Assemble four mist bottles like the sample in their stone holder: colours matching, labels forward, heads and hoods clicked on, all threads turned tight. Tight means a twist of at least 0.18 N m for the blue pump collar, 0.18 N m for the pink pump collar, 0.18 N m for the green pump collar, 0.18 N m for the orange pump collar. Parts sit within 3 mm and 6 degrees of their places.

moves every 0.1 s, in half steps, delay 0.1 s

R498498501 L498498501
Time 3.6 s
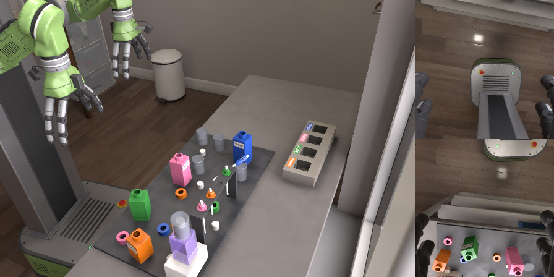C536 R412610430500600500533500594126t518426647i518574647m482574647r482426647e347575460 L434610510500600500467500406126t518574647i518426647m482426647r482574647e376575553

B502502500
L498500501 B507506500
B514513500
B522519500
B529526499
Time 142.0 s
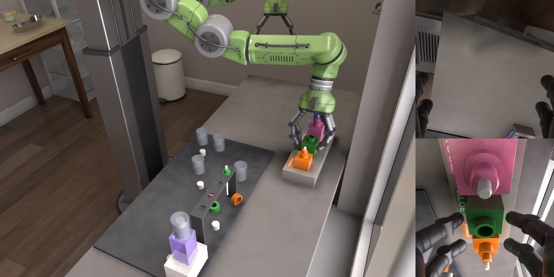C536 R563648446484594470588500452048t518468647i518533647m482532647r482469646e499582486 L557621575497599483598500483126t518574647i518426647m482426647r482574647e486582594

R489446497500494500500
R472436485502480499500
R450440472504464500500t500503500i500497500m500497500r500502500
R425446455506444499500t500504499i500496499m500496499r500504499
R407452442506426499500t500509498i500489498m500489498r500511498
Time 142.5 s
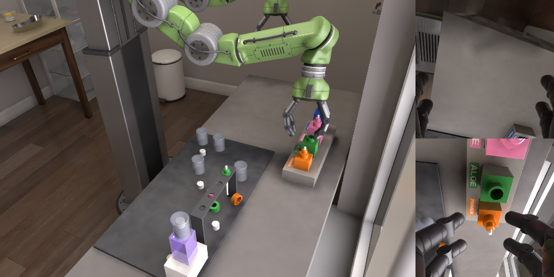C536 R557635442491595469595499470045t518470647i518531647m482530647r482469646e492587486 L557622575497598483598500483126t518574647i518426647m482426647r482574647e486582594

R397460436508414503500t500505500i500496500m500496500r500504500
R397464436509410504500t500504501i500496501m500496501r500503501
R401470439509408504500t500503501i500497501m500497501r500502501
R403474438507408505500t500504500i500496500m500496500r500504500
R401476434508408507500t500501500i500498500m500499500r500502500
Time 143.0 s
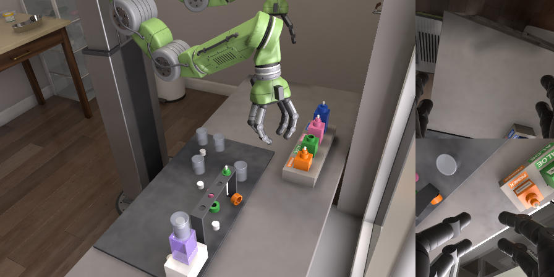C536 R533626426512597478589499545030t518477647i518524647m482523647r482476646e470596482 L557621574497599483598500483126t518574647i518426647m482426647r482574647e486582594

R398480433506412508500t500506498i500492498m500493498r500507498
R405488438505424506500t500501500i500498500m500498500r500501500
R416498446504438507500t500504499i500495499m500495499r500504499
R440512459501456506500t500498501i500502501m500502501r500499501
R462524474500472504500
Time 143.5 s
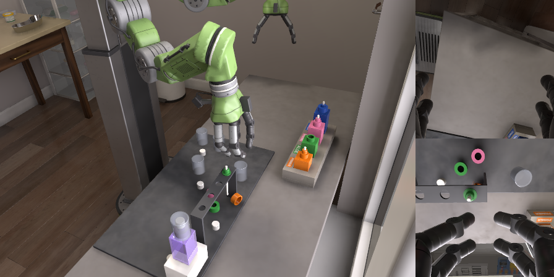C536 R510623411517598493542499591020t518482646i518518646m482518646r482481645e460593474 L557621574497599483598500483126t518574647i518426647m482426647r482574647e486582594

R483518489499486503500i500502501m500502501
hold
R499498503
hold
hold
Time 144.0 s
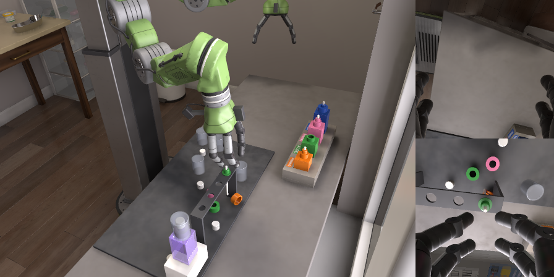C536 R507626408516599495533500594024t518480647i518520647m482520647r482480646e458593472 L557621574497599483598500483126t518574647i518426647m482426647r482574647e486582594

hold
hold
R501500502
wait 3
R498512501500506500500
R498524501500512500500
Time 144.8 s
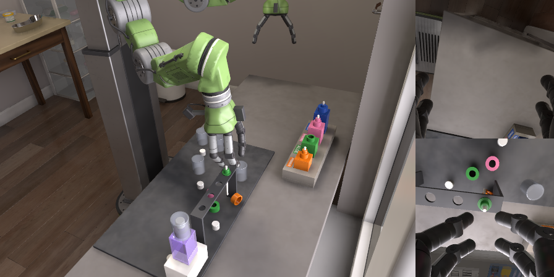C536 R507627408516599494533500594024t518480647i518520647m482520647r482480646e458593472 L557621574497599483598500483126t518574647i518426647m482426647r482574647e486582594

R500532500499516498500
R500532500499516498500t500503500i500497500m500497500r500502501
R500528500t500505500i500494500m500495500r500504501
R501522502t500505500m500495500r500505500
Rt500505500i500494500m500495500r500506500
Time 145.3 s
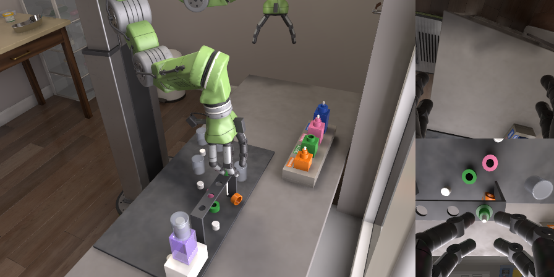C536 R507634408516598493543499590019t518482647i518518647m482518647r482481647e458596474 L557621574497599483598500483126t518574647i518426647m482426647r482574647e486582594

R498502501t500505500i500494500m500494500r500506500
Rt500505500i500494500m500494500r500506500
R498500501t500500499i500499500m500494500r500506500
Ri500499499m500494500r500506500
Rt500500499m500494500r500506500
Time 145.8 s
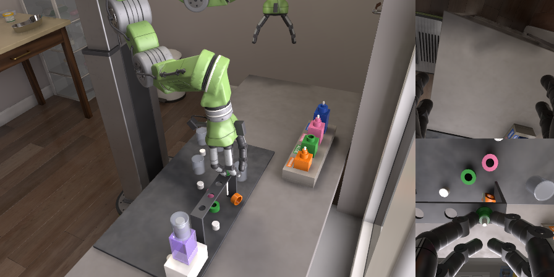C536 R507636408516598493543500590011t518486647i518513648m482510647r482490647e457597474 L557621574497599483598500483126t518574647i518426647m482426647r482574647e486582594

Rt500508498i500490497m500494497r500507497
Rt500513495i500483493m500487492r500513492
R498496501t500516494i500477490m500482489r500518489
R498480501
R498464501m500484491
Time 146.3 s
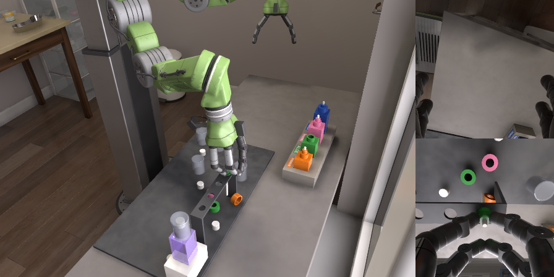C536 R507636408516598493543500590008t518488646i518512647m482505645r482494646e457597474 L557621574497599483598500483126t518574647i518426647m482426647r482574647e486582594

R498454501t500512495i500480491m500487493r500514493
R499452503t500508497i500486494m500492496r500508496
R499452503t500507497i500488495m500494497r500506497
R499454503
R498454501t500507497
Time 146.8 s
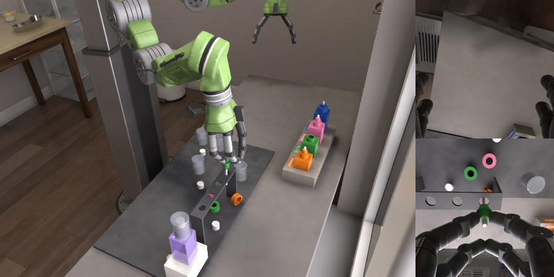C536 R507625408516598492543500590009t518488647i518512647m482506645r482494646e459593472 L557621574497599483598500483126t518574647i518426647m482426647r482574647e486582594

R501452502
R508452507500502500500
R521452514
R542460530500504500500
R566470545
